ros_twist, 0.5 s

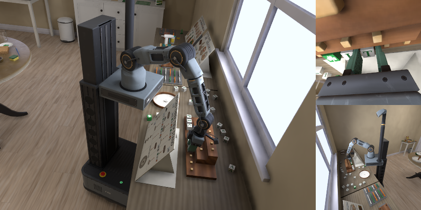R 489 -141 56, -17 -5 -98, 31 -95 0, 33. Base. Camera 568 -1042 959, -25 76 -60, 92 38 10

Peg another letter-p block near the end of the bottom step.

twist: {linear: {x: -0.013, y: 0.124, z: 0.074}, angular: {x: 0.00, y: 0.00, z: 0.00}}
gripper: {position: 0.046}
cmd_vel: {linear: {x: 0.000, y: 0.000}, angular: {z: 0.000}}
